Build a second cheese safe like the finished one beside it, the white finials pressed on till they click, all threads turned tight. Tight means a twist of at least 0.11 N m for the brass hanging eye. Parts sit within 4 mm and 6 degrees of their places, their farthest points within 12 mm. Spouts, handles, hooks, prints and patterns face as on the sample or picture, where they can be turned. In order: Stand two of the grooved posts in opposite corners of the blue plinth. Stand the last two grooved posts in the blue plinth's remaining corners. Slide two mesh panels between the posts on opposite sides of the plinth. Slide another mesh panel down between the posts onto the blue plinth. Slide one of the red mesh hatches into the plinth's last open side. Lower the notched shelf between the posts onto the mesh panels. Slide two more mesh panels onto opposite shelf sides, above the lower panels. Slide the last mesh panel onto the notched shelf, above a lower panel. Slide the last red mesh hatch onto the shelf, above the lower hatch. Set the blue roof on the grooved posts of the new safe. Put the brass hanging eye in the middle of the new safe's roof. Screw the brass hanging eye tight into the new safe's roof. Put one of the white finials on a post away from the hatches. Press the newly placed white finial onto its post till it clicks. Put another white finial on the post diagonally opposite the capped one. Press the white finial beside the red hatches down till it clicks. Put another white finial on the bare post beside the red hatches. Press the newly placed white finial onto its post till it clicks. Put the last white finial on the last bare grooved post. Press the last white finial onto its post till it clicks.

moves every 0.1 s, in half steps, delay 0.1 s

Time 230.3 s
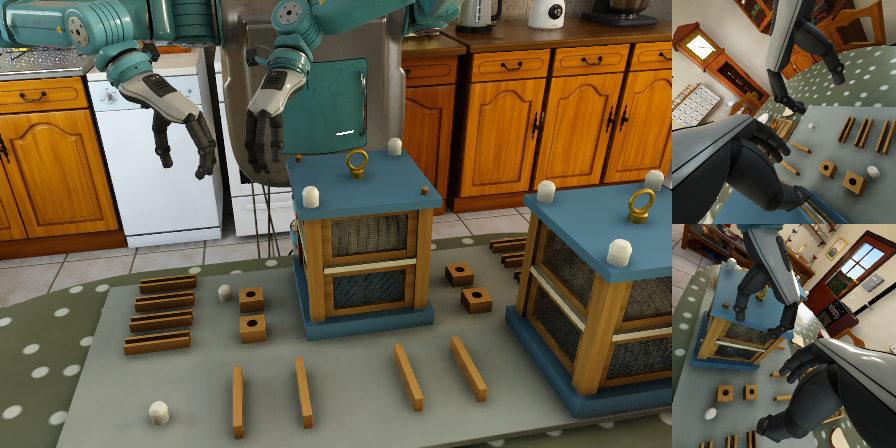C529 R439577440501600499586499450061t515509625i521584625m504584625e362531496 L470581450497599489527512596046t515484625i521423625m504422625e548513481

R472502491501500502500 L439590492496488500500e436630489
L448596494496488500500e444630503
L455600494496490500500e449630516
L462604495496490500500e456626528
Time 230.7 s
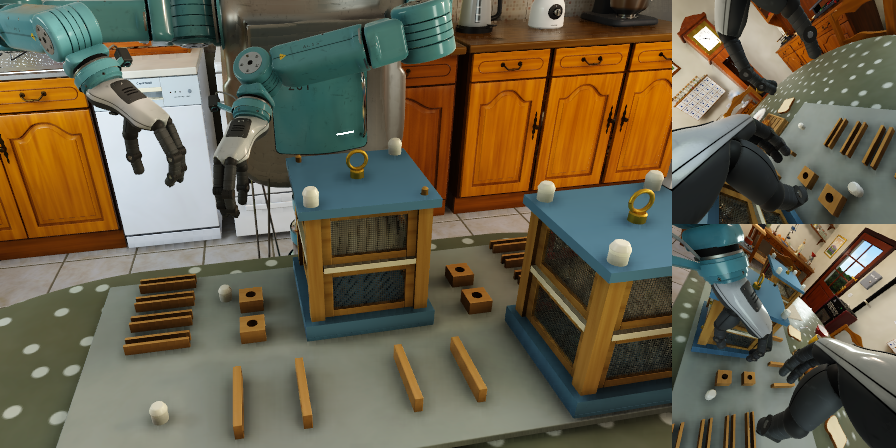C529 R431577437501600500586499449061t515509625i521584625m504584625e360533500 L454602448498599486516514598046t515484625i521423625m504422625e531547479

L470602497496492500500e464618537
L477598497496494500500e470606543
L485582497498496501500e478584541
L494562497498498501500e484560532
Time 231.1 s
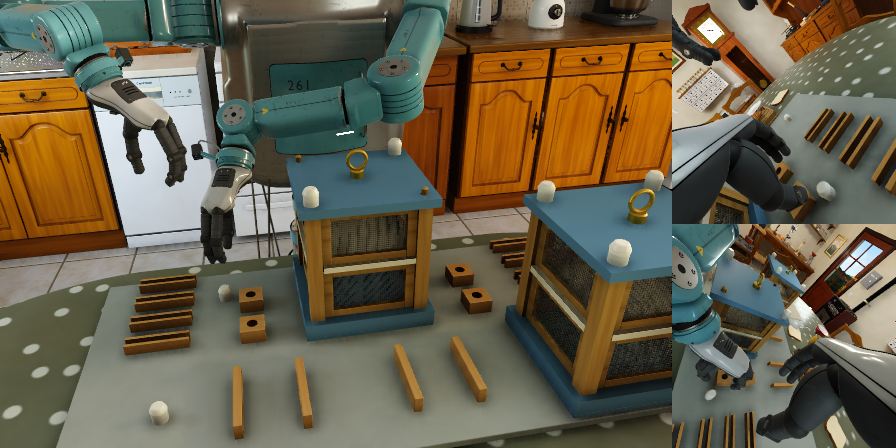C529 R431577437501600500586499449061t515509625i521584625m504584625e360533500 L448623447498599483510517598046t515484625i521423625m504422625e523569488

L499536498
hold
hold
hold
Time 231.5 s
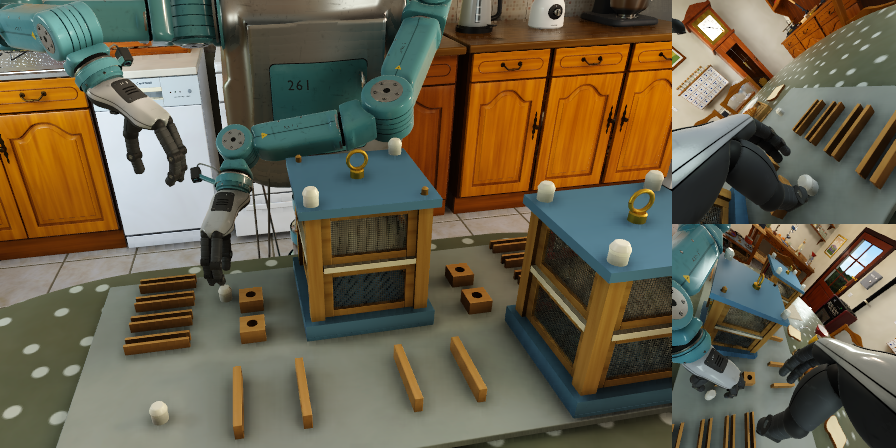C529 R431577437501600500586499449061t515509625i521584625m504584625e360533500 L447629447498598483510517598046t515484625i521423625m504422625e523573490

L500518500t500497500i500503500m500502501e494518510
L500534500t500495500i500505500m500504501e493532520
L500542500500498500500t500495500i500505500m500505500e493538527
L500538500t500495500i500505500m500506500e492534526
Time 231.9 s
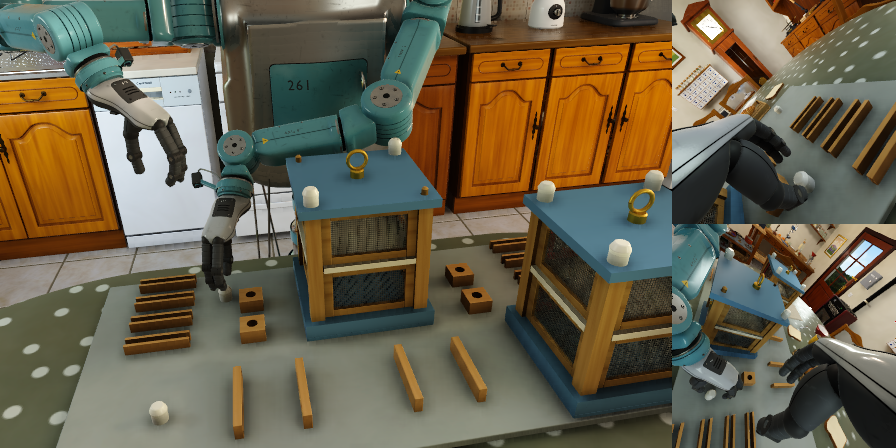C529 R431577437501600500586499449061t515509625i521584625m504584625e360533500 L447633447498599483510517598043t515482625i521425625m504424626e522576492

L501528502500500500500t500495500i500505500m500506500e494526522
L500518500t500495500i500505500m500505500e497516515
Lt500495500i500505500m500506500e499512510
Lt500495500i500505500m500506500
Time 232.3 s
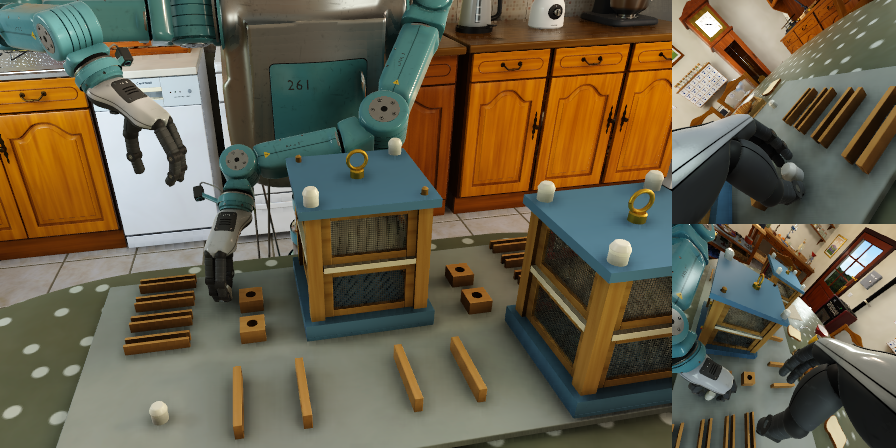C529 R431577437501600500586499449061t515509625i521584625m504584625e360533500 L447639447498599483509517598029t515475625i521432625m504431626e521582497

Lt500495500i500505500m500506500
Lt500495500i500506500m500506500
Lt500495500i500506500m500506500
L500498500t500500499i500504500m500501500
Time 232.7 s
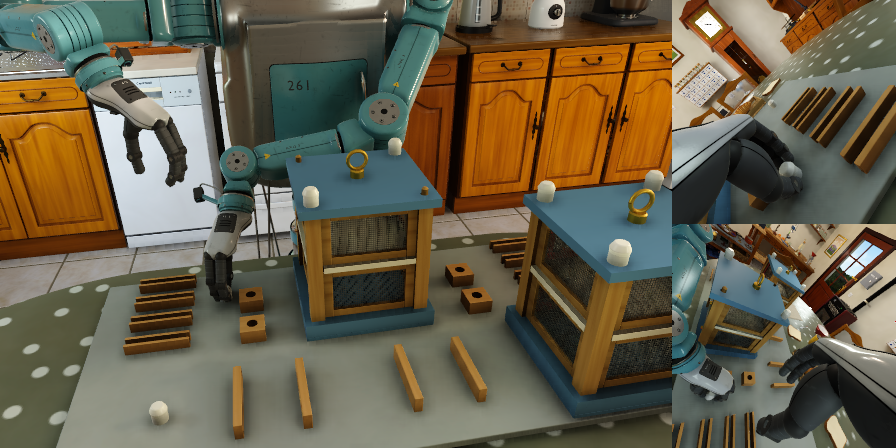C529 R431577437501600500586499449061t515509625i521584625m504584625e360533500 L447639447498599483509517598019t515471625i521437626m504437626e521582497

L501492502t500494498i500503499m500502499e502506503
L501478502500502500500t501488497i500505498m500503498e506508503
L504452502500510500500t501488497e524504493
L511424503500518500500i500505498
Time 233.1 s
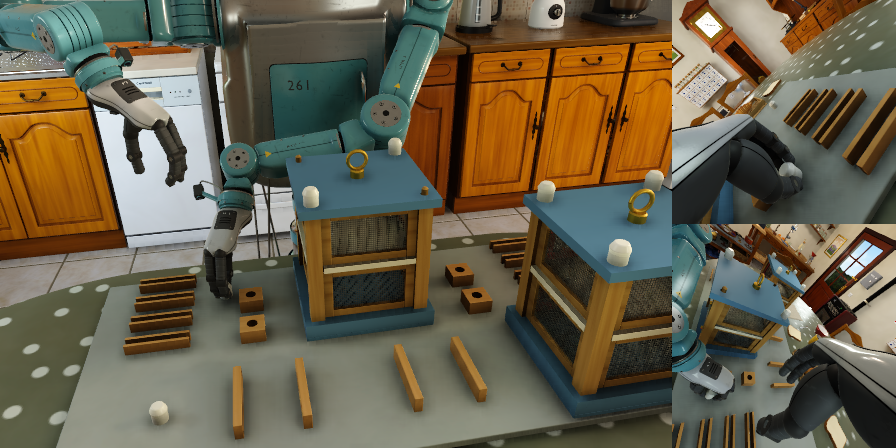C529 R431577437501600500586499449061t515509625i521584625m504584625e360533500 L447637447498599483510517598017t515471624i521439626m504439626e522583498

L520408507500526500500i499506498m500504498e559474458
L526404513500534500500t500489497i499507498e569462452
L533404517500540500500t501487497m500505498e577460457
L539404519502544499500t501486496i500508497e584444458
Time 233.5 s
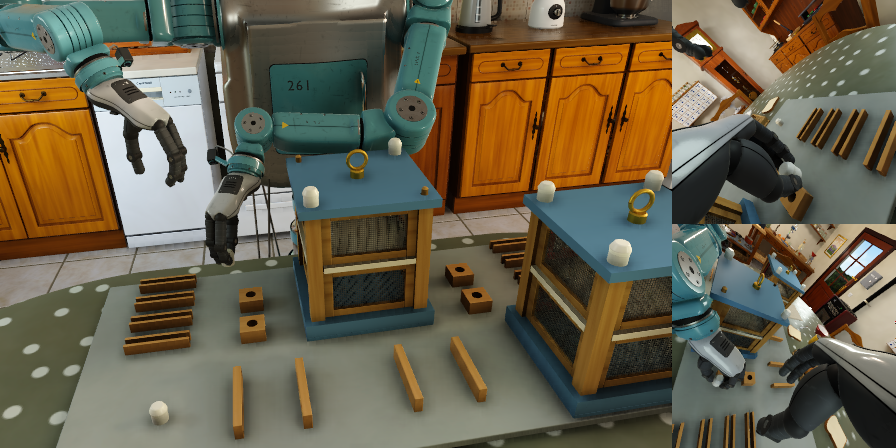C529 R431577437501600500586499449061t515509625i521584625m504584625e360533500 L451619449495598483528518594016t516469624i521439625m504439625e533579491

L544406520502546499500m501505498e589418454
L546408524502548499500e590416463
L550412526502548499500e587430479
L553412527502548499500e585440491
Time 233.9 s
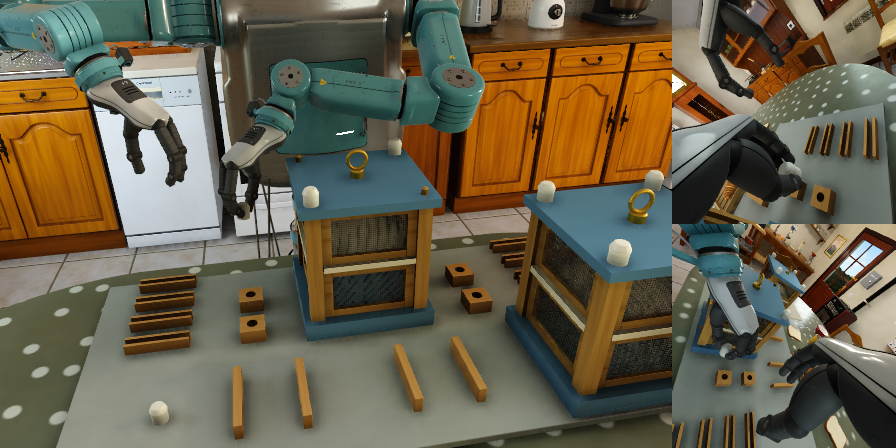C529 R431578437501600500586499449061t515509625i521584625m504584625e360533500 L461597454489598486561518577015t516469624i522440625m504439625e556561481

L556414528502546499500e582442501
R500500500 L558420528501542502500e579446509
L561430529501536502500e574454515
L558444528502530499500
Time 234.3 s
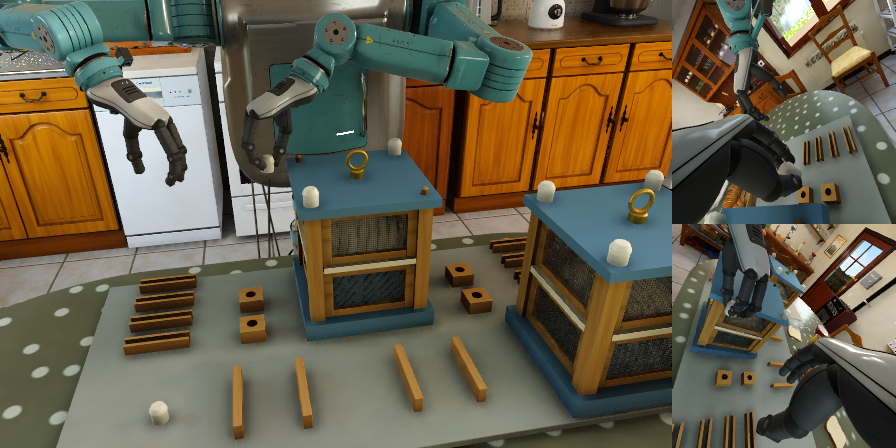C529 R431577437501600500586499449061t515509625i521584625m504584625e360533500 L473579460485598490582518554015t516469624i522440625m504439625e573550483

L546468524502520499500
L533494517503512501500
L519516509503508501500t501488496i499506498
L509526504502506499500t500490497i499505499m500504499
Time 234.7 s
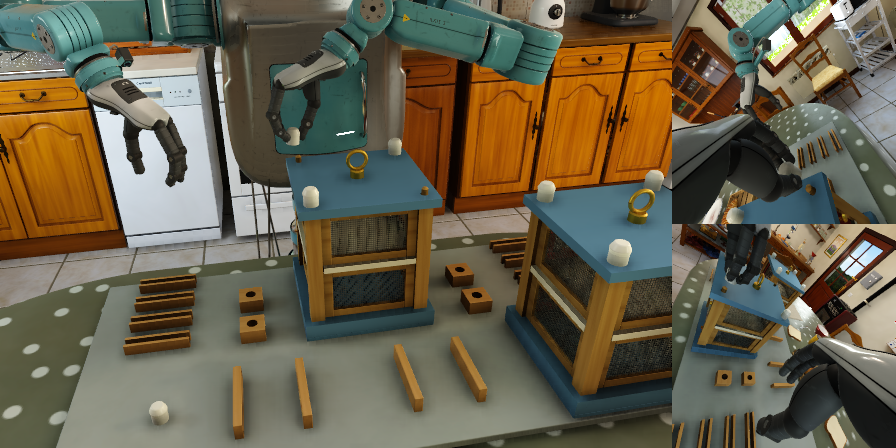C529 R431577437501600500586499449061t515509625i521584625m504584625e360533500 L481574465484598492588518543015t516469624i522440625m504439625e581548486

L503520501
hold
hold
hold
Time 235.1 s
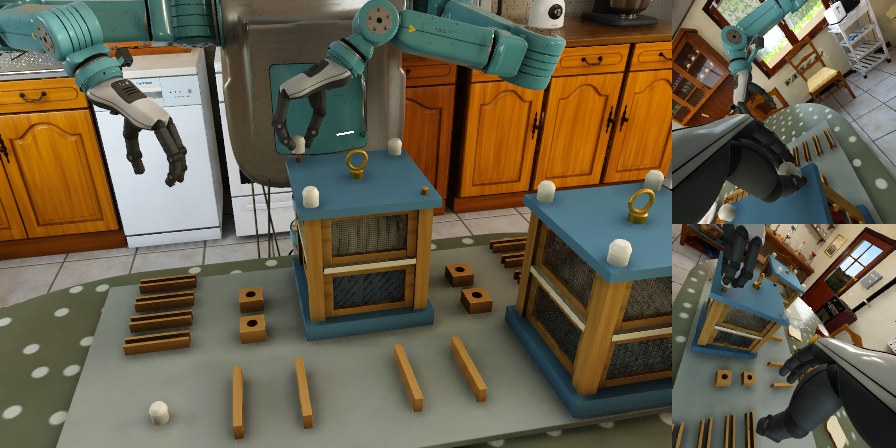C529 R431577437501600500586499449061t515509625i521584625m504584625e360533500 L483577465484599493590517541016t515469624i521439625m504439626e582551487

L500504500501500497500
L498508501501500495500
L498512501
L500514500
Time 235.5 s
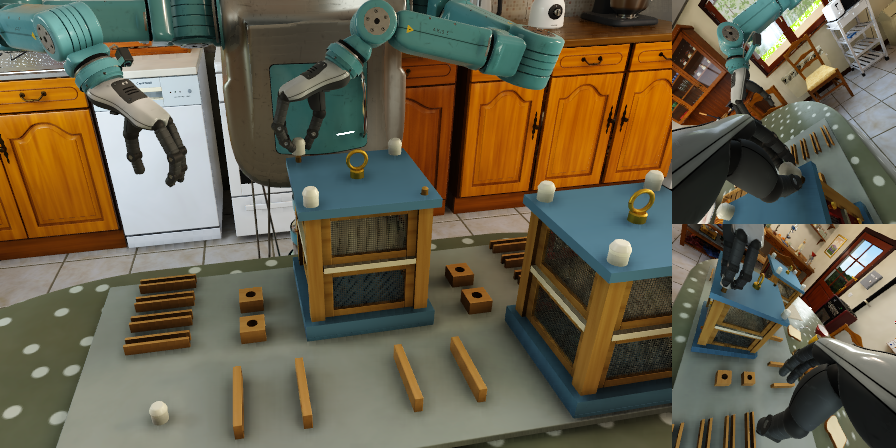C529 R431577437501600500586499449061t515509625i521584625m504584625e360533500 L483578465487599493590515541016t515469624i521439625m504439626e581550487

L502518499
L500516500
L500510500
L500504500
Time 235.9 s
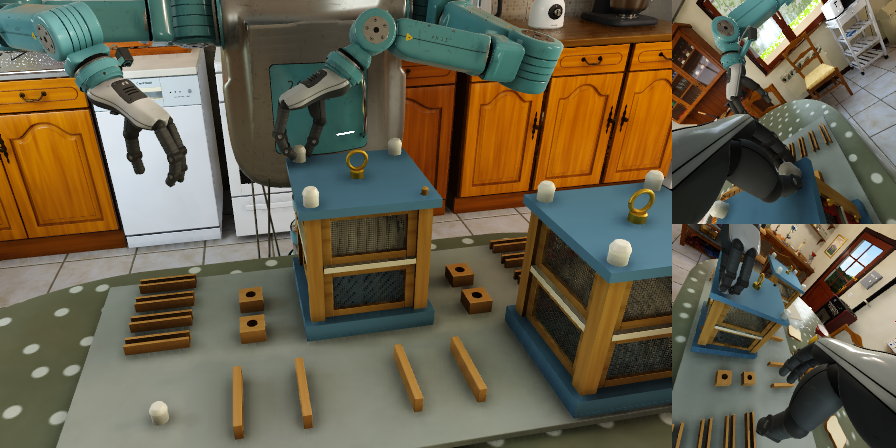C529 R431577437501600500586499449061t515509625i521584625m504584625e360533500 L483582465487599493590515541015t515469624i521439625m504439626e581552487

hold
Lt501489497i500507498m500505498
Lt501491498i500505498m500504498
Lt500497499i500502499m500501499
Lt500501500i500499500m500499500
Lt500501500i500498500m500498500
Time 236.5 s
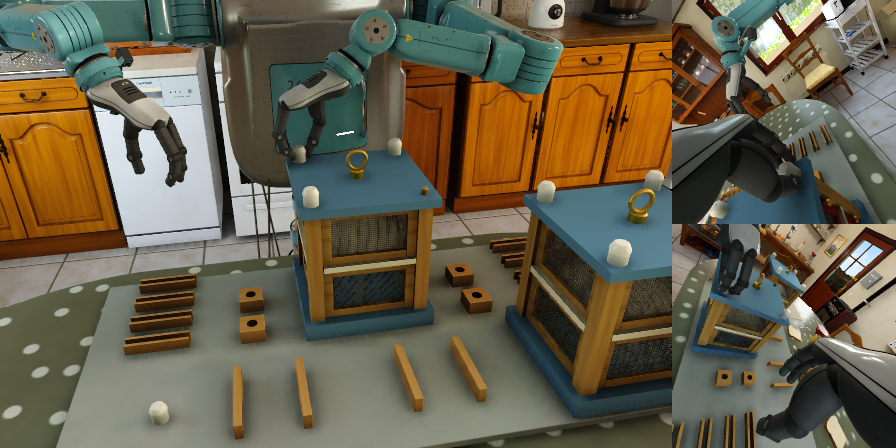C529 R431577437501600500586499449061t515509625i521584625m504584625e360533500 L483582465487599493590515541016t515470624i521439625m504438625e582552487

Lt500502500i500498500m500498500
Lt500502500i500497500m500497500
Lt500506500i500494500m500494500
Lt500505500i500494500
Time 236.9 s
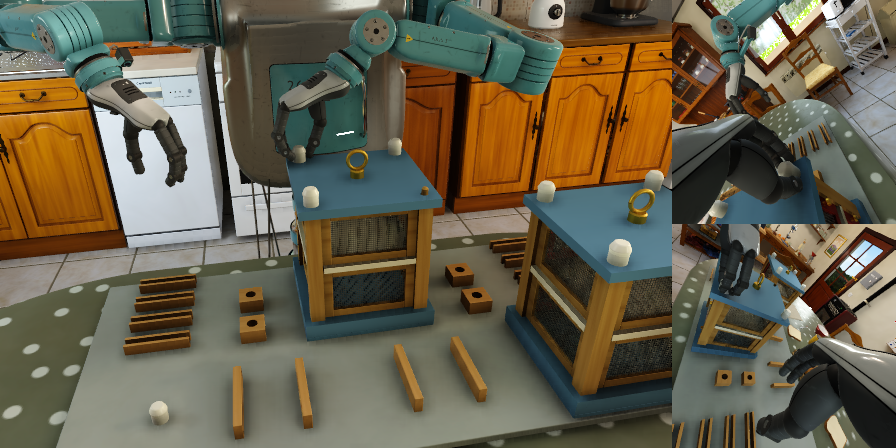C529 R431577437501600500586499449061t515509625i521584625m504584625e360533500 L483582465487599494590515541020t515472624i521437625m504436625e582552487

Lt500503500
hold
hold
L500498500
L500496500
